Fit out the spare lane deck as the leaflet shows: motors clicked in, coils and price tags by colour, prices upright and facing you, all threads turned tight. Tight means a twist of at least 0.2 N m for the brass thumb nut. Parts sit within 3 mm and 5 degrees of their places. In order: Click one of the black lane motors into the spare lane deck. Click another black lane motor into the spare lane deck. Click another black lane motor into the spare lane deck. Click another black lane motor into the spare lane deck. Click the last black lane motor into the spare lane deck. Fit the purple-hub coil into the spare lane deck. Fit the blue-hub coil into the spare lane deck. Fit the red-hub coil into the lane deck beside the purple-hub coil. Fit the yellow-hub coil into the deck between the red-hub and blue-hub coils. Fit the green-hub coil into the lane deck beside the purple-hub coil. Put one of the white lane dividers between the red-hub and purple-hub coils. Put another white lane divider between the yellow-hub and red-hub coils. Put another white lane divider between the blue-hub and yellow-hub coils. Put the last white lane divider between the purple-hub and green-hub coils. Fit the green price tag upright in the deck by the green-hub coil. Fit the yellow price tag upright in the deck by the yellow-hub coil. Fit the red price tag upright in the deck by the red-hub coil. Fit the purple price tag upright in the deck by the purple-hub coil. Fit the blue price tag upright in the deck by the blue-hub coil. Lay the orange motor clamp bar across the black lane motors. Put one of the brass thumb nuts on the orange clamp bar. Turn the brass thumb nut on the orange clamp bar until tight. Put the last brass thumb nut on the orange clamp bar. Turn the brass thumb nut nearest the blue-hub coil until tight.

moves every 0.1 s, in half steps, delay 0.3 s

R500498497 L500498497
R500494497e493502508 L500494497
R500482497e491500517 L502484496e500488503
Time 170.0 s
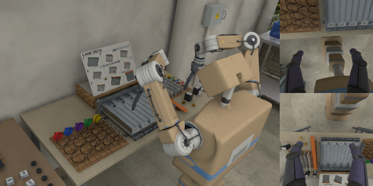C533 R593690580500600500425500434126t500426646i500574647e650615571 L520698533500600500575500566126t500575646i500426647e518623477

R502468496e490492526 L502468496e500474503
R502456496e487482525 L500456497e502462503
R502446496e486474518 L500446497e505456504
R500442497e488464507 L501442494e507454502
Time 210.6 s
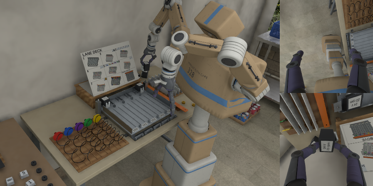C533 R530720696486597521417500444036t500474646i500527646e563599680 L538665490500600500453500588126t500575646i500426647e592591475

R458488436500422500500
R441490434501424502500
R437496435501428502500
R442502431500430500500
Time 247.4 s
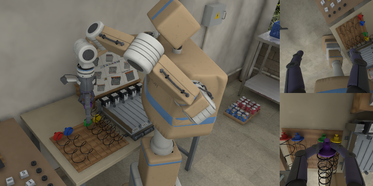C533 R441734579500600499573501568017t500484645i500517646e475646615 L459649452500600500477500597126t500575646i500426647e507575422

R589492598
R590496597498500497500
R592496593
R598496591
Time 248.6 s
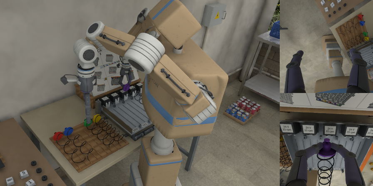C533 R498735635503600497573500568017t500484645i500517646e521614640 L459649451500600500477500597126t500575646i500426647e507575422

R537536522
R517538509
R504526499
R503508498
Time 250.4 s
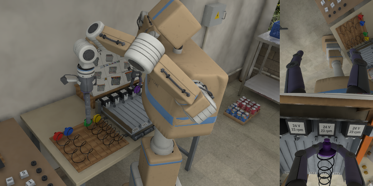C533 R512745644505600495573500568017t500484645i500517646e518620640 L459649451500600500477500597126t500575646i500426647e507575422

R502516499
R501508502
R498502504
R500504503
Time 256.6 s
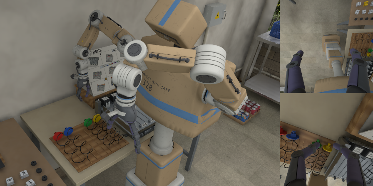C533 R427734579501600500551500586036t500474646i500526646e447622604 L495649414500600500431500573126t500575646i500426647e551575413

R460544389500526503500
R469542405500522503500e463562420
R479544433501514502500
R490540465501508502500
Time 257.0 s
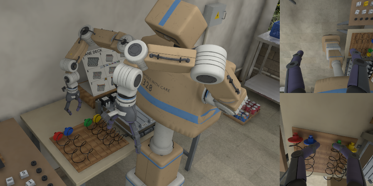C533 R417745556501600500566499575036t500474646i500526646e436640590 L495649414500600500431500573126t500575646i500426647e551575413

R499524488
hold
R504498502
hold
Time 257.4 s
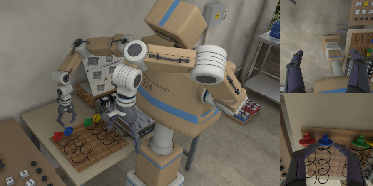C533 R413754544501600500573499568036t500474646i500526646e433647579 L495649414500600500431500573126t500575646i500426647e552575413

R503500500
R503512500
R502526503
R502532503498500501500
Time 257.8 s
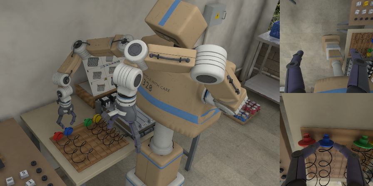C533 R413754544500600500573500568036t500474646i500526646e433648579 L495649414500600500431500573126t500575646i500426647e552575413

R502530503
R504522502
R503514500
hold
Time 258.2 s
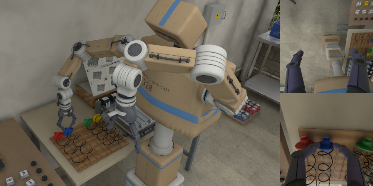C533 R413760544500600500573500568036t500474646i500526646e433651577 L495649414500600500431500573126t500575646i500426647e551575413

hold
R503496500
hold
R503498500t500505500i500496500
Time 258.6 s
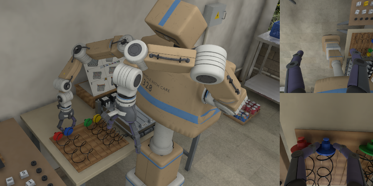C533 R413763545500600500573500568036t500474646i500526646e433653576 L495649414500600500431500573126t500575646i500426647e552575413

hold
R503498500t500505500i500496500
R503498500t500505500i500496500
Rt500505500i500496500
Rt500505500i500496500
Ri500496500
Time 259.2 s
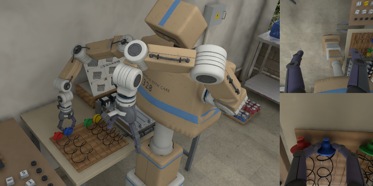C533 R412763545500600500573500568026t500480646i500522646e433653576 L495649414500600500431500573126t500575646i500426647e551575413

Rt500513495i500481493
Rt500526486i500463480
Rt500535477i500452466
hold
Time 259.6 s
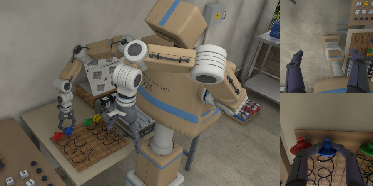C533 R413764545500600500573500568021t500483647i500520647e433653576 L495649414500600500431500573126t500575646i500426647e551575413

Rt500534478i500452466
R503492500t500534479
R503476500t500533479
R503454500
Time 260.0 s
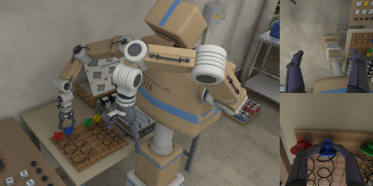C533 R412764545500600500573500568016t500486645i500518646e433653576 L495649414500600500431500573126t500575646i500426647e551575413

R503422498
R503400500
R506398505
R512410516
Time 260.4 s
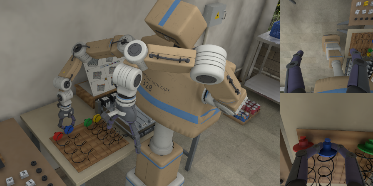C533 R413758545500600500573500568016t500486645i500518646e433648580 L495649414500600500431500573126t500575646i500426647e552575413

R527434542
R543458568
R558470594500500497500
R566474605498500497500
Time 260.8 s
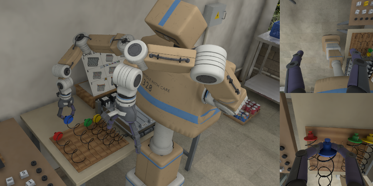C533 R414739547499600499573501568016t500486645i500518646e435637589 L495649414500600500431500573126t500575646i500426647e551575413

R571476612
R572474613498500497500
R571474612e564426544
R573474608e565434535
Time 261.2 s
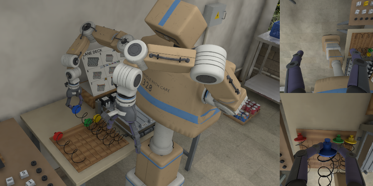C533 R425733566500600499573500568016t500486645i500518646e446623603 L495649414501600500431500573126t500575646i500426647e551575413

R583480600499500498500e566442530
R594488592498500497500
R602508570
R606528549
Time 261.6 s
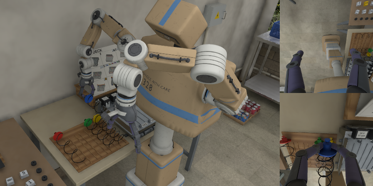C533 R440729589501600498573500568016t500486645i500518646e460609611 L495649414500600500431500573126t500575646i500426647e551575413

R595546528499500498500
R576554517
R547556509
R524550504e455558484
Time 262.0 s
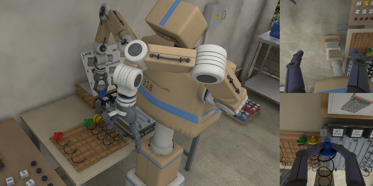C533 R460732602503600497573500568016t500486645i500518646e464608613 L495649414500600500431500573126t500575646i500426647e551575413

R510530500
hold
R504498499500500500500
hold
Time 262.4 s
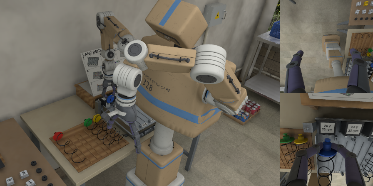C533 R468744603503600497573500568016t500486645i500518646e457619611 L495649414500600500431500573126t500575646i500426647e551575413

R503498500
R500502500500498500500
R498506497
R499512498e479522486
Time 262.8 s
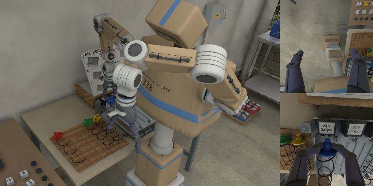C533 R469744603503600497573500568016t500486645i500518646e457619611 L495649414500600500431500573126t500575646i500426647e551575413

R502516499e475526484
R504518499e475528481
R503516500
R501510504
